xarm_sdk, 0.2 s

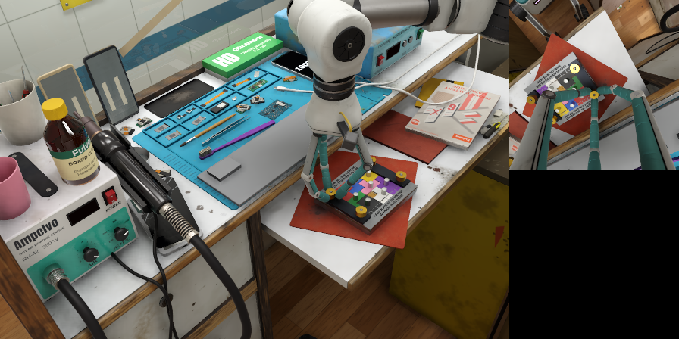R 611 8 751, 0 0 -100, 91 43 0, 14, tips 0 -13 199, 13 6 199, -11 7 199. Base. Camera 235 498 1339, 57 -49 -65, -70 -71 -8
arm.set_servo_cartesian([611.2, 7.5, 750.6, -179.8, 0.0, 115.2])
arm.set_gripper_position(67)
arm.move_thumb(0.0, -13.0, 199.3)
arm.move_index(12.7, 5.9, 198.8)
arm.move_middle(-10.9, 7.2, 199.3)
base.move(0.0, 0.0, 0.0)

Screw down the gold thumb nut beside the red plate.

arm.set_servo_cartesian([610.9, 7.6, 751.5, -179.8, -0.1, 78.2])
arm.set_gripper_position(0)
arm.move_thumb(0.0, -3.0, 195.7)
arm.move_index(0.0, 0.7, 194.5)
arm.move_middle(1.1, -1.8, 193.3)
base.move(0.0, -0.1, 0.0)
